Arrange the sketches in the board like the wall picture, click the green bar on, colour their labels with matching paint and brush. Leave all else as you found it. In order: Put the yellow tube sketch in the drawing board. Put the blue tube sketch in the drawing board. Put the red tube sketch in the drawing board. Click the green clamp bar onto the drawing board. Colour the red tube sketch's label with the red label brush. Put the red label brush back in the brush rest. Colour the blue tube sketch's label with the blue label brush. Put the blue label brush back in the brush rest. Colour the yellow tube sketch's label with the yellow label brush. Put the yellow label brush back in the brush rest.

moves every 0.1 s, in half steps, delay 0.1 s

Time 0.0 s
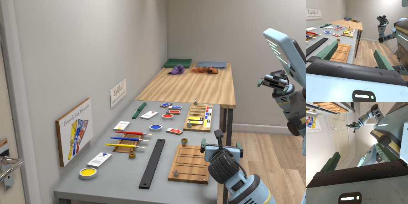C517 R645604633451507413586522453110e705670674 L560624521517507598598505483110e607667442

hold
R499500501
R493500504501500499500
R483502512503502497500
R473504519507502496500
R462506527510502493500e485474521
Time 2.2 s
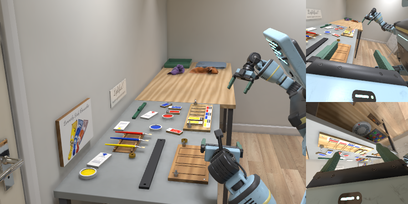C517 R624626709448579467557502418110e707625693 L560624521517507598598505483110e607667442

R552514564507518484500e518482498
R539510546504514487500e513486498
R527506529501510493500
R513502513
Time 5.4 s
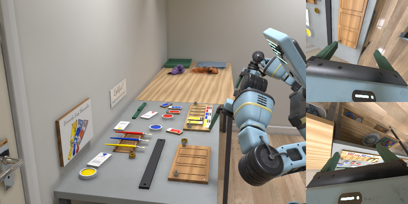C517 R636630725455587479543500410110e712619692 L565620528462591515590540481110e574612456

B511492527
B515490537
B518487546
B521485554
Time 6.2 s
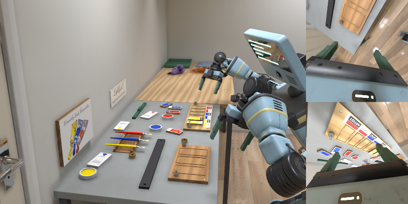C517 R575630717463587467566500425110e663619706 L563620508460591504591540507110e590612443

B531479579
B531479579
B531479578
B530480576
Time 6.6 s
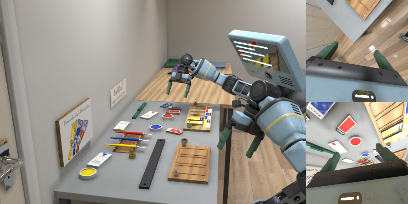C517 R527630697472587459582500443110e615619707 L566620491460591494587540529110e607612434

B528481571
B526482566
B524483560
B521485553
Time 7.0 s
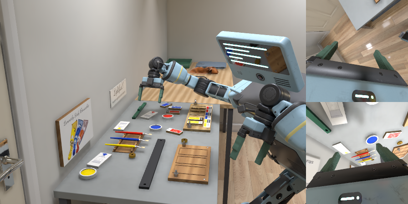C517 R490630670481587454593500462110e573619698 L571620476462591486579540547110e625613430

B517488544
B513491534
B509493525
B505496514
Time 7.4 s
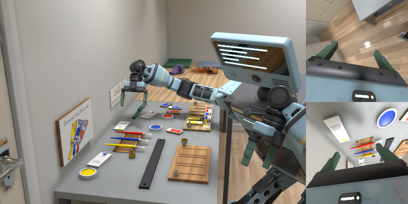C517 R471630650487587452597500474110e547619688 L576620468464591481572540556110e636613429

L501500501
hold
hold
R500500500 L500500500
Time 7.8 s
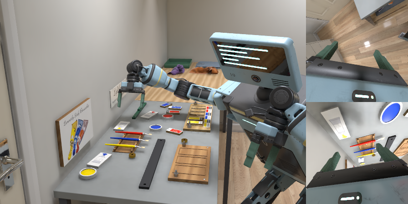C517 R469630648488587452597500475110e543619685 L577620468464591481572540557110e638613429

hold
hold
R493506504500500500495
R483516509500500500480
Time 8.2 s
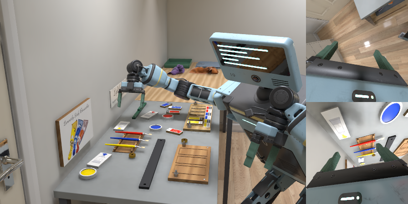C517 R469630648488587452597500475110e543619686 L577620468464591481572540557110e638613429

R468532513
R454544519500500500484
R449550521
R454550519
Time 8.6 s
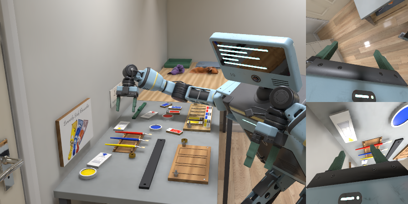C517 R461637652488586451597499475076e539622682 L577620468464591480572540557110e638613429

R472538512
R490522504
R500510503
hold
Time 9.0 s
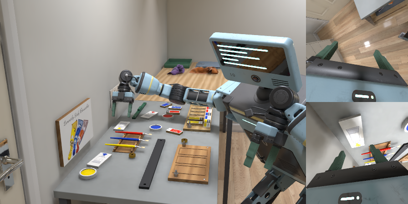C517 R456645654488586451597499475076e535624677 L577620468464591480572540557110e638613429

hold
hold
hold
R500510500
R500524500501500501500
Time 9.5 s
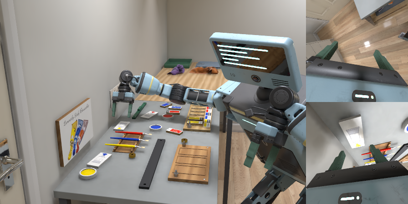C517 R456645654488586451597500475076e535624678 L577620468464591480572540557110e638613429

R500542500
R503552500
R501548501
R500534500
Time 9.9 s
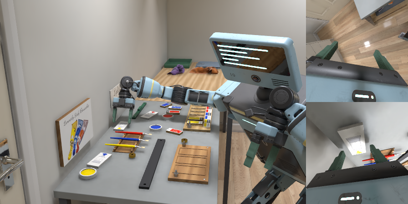C517 R456654654487587452597500475076e538626680 L577620468464591481572540557110e638613429

R500520500
R500512500
hold
hold
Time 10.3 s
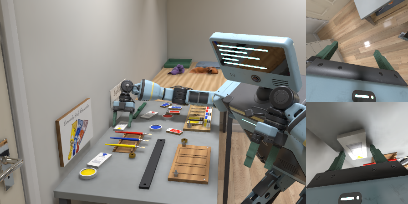C517 R456658654487587452597500475076e539627681 L577620468464591480572540557110e638613429

R500500500500500500494
hold
hold
R500500500500500500494
hold
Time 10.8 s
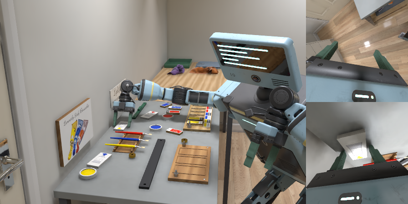C517 R456658654487587452597500475070e539627681 L577620468464591480572540557110e638613429

R500500500500500500494
hold
R500500500500500500494
hold
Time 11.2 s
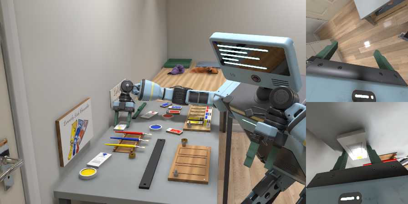C517 R456658654487587452597500475058e539627681 L577620468464591480572540557110e638613429

hold
R500500500500500500494
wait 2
R500484500
R501462496501500501500
R505432483503496506500
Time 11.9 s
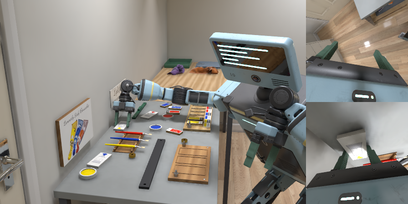C517 R456657654487587452597500475055e538627681 L577620468464591480572540557110e638613429

R514414466507490510500
R527422437513482518500
R540442410520474525500
R546460395525470529500
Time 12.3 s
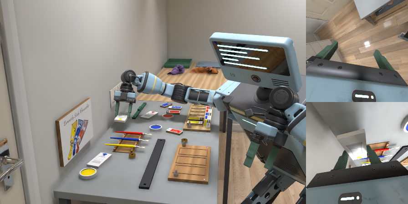C517 R459641646483588456598510483055e539624681 L577620468465591480572540557110e638612429

R546470389525468529500
R549476389527466526500
R552478389527466524500
R552482389527466518500
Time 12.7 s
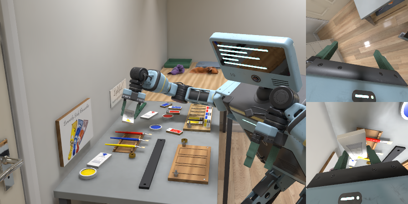C517 R470634623472591470594532510055e537624680 L577620468465591480572540557110e638612429

R556486390527464512500e449502434
R562490390524464504500e452480434
R565494393523464497500e455462431
R568500393520462491500e461448431
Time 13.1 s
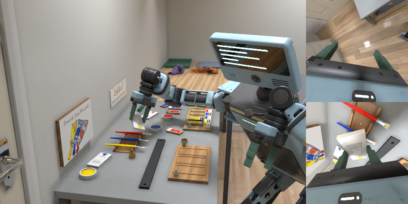C517 R482631599469593481584536540055e527623667 L577620468465591480572540557110e638613429

R572506394517460486500e468440433
R576512396512460479500e472442425
R578516397509460470500e475454417
R580520397505460466500e477478414
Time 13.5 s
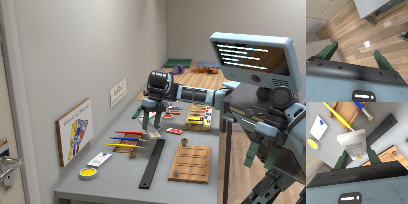C517 R497632575483598487571521568055e519611651 L577620468465591480572540557110e638613429

R583522400501460462500e479506404
R586522400495460459500e483526403
R586522400492462459500e490530404
R586522400489462459500e497532402
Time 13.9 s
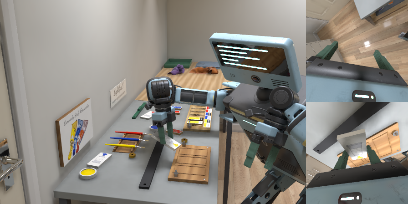C517 R515637553515598489549502587055e514611631 L577620468465591480572540557110e638613429

R582524404488464461500e503538408
R562536427490472468500
R539548454491484480500
R518542479494494492500
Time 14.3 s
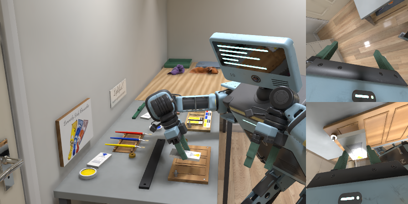C517 R532643533545589490524498597055e515619611 L577620467465591480572540557110e638613429

R506528494497498497500
R500512500
R499504501
hold
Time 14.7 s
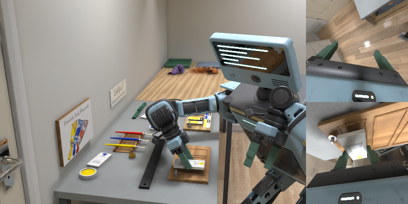C517 R535649530549587489521500598055e515624610 L577620468464591480572540557110e638613429

hold
R500500500
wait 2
R501504501
R501510504
R501516504
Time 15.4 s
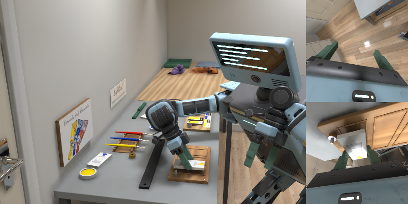C517 R535650530549587489521500598055e515624610 L577620468464591480572540557110e638613429

R503520506
R501518504
R500514503
R500510500
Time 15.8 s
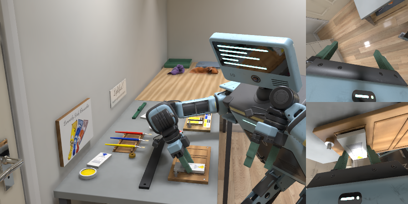C517 R535654531549587489521500598055e515626612 L577620468464591480572540557110e638613429

hold
R500506500501500501500
hold
hold
R501506499500500500515
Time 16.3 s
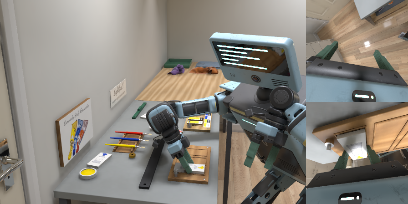C517 R535654531548587489521501598055e515626612 L577620468464591480572540557110e638613429

hold
hold
hold
hold
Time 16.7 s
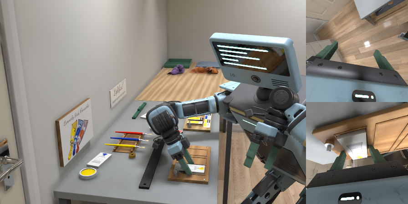C517 R535655531548587489521501598070e515627612 L577620468465591481572540557110e638613429

hold
R500488500
R497472500501500501500
R484450502503506506500
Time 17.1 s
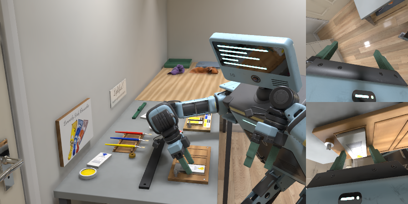C517 R535653531548587489521501598070e515626612 L577620468464591480572540557110e638613429

R465436508504516513503
R427444518507538527500
R392462529509556539500
R373476533504564545500
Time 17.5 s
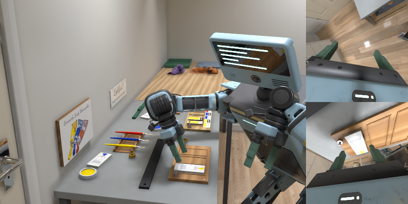C517 R523641534532594485541501591073e514617614 L577620468464591481572540557110e638613429

R368482533496568544500e499462555
R368488536491570536500
R368490536485570527503
R369496535480568517500
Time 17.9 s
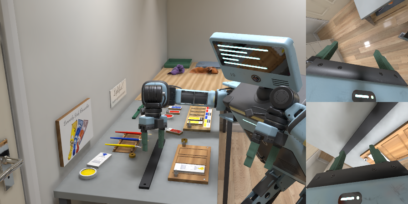C517 R495638542494597475578520559074e514610626 L577620468464591481572540557110e638612429

R372500535476566507500
R376508536473564493500
R376514536471562483500
R379518533471560475500
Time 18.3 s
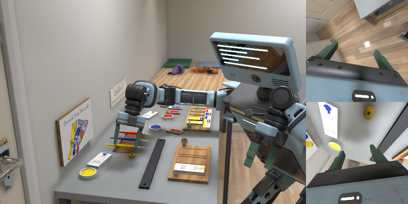C517 R467638550478591465596526509076e515612633 L577620468464591480572540557110e638613429

R386520531471556472500
R400520528476548474500
R423518522481538479500
R459520511490520487500
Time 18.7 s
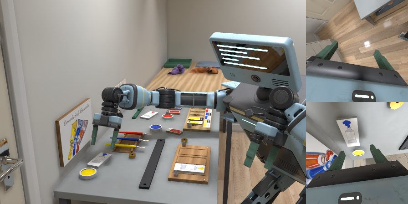C517 R444642557481588456595504468076e514614627 L577620468464591480572540557110e638613429

R487518502497506497500
R499512499
hold
R500500500500500500500
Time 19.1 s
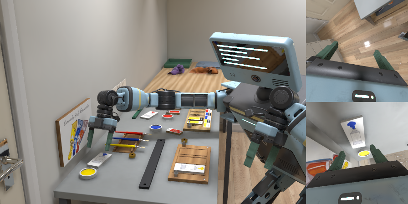C517 R441645558481587454593500463076e514615623 L577620468464591480572540557110e638613429

R500500500
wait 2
R501510499
R503524497
R503540497497500500500
